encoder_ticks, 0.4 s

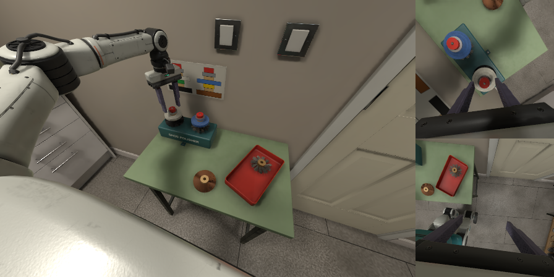R joints 143 67 -105 115 -56 112 -128, 320 -312 373, 0 0 -100, 0 -100 0, 128. L joints 99 43 -103 56 99 -88 -103, 586 393 169, 0 0 -100, -90 43 -1, 61. Torso joints 338. Base. Head 22 48. Camera 143 30 545, 62 25 -74, 38 -93 0
3674,2809,857,3357,1410,3320,593,128,3174,2539,876,2688,3179,1050,876,61,338,0,0,2048,2301,2589

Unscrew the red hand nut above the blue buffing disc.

3673,2809,856,3357,1410,3319,592,128,3216,2486,864,2723,3204,1027,897,61,338,0,0,2048,2300,2589
